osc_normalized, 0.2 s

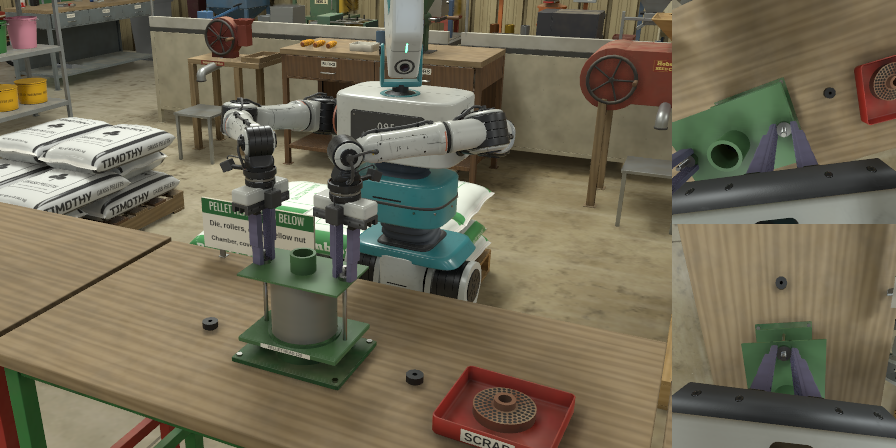R 565 -86 219, 0 0 -100, -99 14 0, 25. L 554 110 218, 0 -1 -100, 13 99 -1, 25. Base. Camera 1768 793 879, -80 -47 -37, -50 87 -1

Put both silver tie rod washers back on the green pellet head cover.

[0.000, 0.000, 0.000, 0.000, 0.000, 0.000, 0.31, 0.000, 0.000, 0.000, 0.001, -0.001, -0.004, 0.31, 0.000, 0.000, 0.000]
